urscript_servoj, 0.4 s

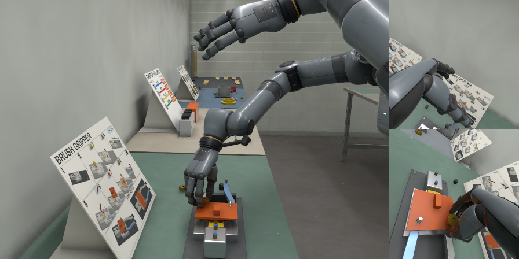R joints 57 62 -75 106 72 -37 4, 577 -113 79, -1 -2 -100, 57 82 -2, 31, tips 16 23 124, 26 70 125, 6 70 124, -13 40 66. L joints 77 57 -33 119 -127 89 -54, 540 2 500, 49 -68 -55, -80 -60 4, 96, tips 17 13 122, 29 -106 123, 6 -107 125, -18 -107 121. Torso joints 685. Base. Camera 599 853 505, 0 -97 -23, -100 0 0
servoj([1.0002, 1.0802, -1.3175, 1.8509, 1.2596, -0.6445, 0.0648]) # right
rq_move(174) # right
set_thumb([0.016, 0.023, 0.124]) # right
set_index([0.026, 0.070, 0.125]) # right
set_middle([0.006, 0.070, 0.124]) # right
set_ring([-0.013, 0.040, 0.066]) # right
servoj([1.3369, 0.9981, -0.5815, 2.0727, -2.2168, 1.5483, -0.9460]) # left
rq_move(0) # left
set_thumb([0.017, 0.013, 0.122]) # left
set_index([0.029, -0.106, 0.123]) # left
set_middle([0.006, -0.107, 0.125]) # left
set_ring([-0.018, -0.107, 0.121]) # left
set_torso([0.685])
set_base([0.000, 0.000, 0.0000])

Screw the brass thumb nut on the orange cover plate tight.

servoj([1.0567, 0.9223, -1.1897, 1.5262, 1.9050, -0.9969, -1.0099]) # right
servoj([1.3362, 0.9988, -0.5810, 2.0723, -2.2160, 1.5472, -0.9470]) # left
set_base([0.000, 0.000, 0.0001])
